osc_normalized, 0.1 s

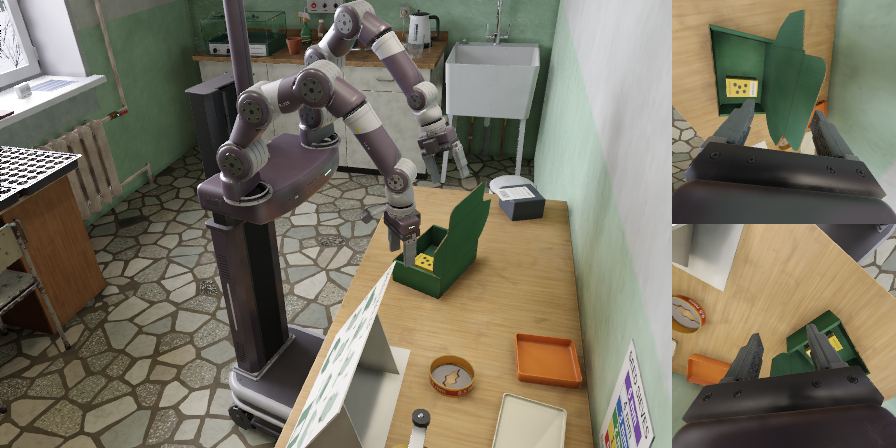R 473 -117 187, 2 4 -100, -80 60 1, 62. L 510 117 307, 42 -6 -91, 90 -14 42, 79. Base. Camera 891 -1124 947, -44 73 -52, 87 49 -5

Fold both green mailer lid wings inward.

[0.073, 0.011, 0.000, 0.003, -0.002, 0.133, -0.32, 0.117, -0.071, 0.051, -0.004, -0.015, 0.001, -0.68, 0.000, 0.000, 0.000]
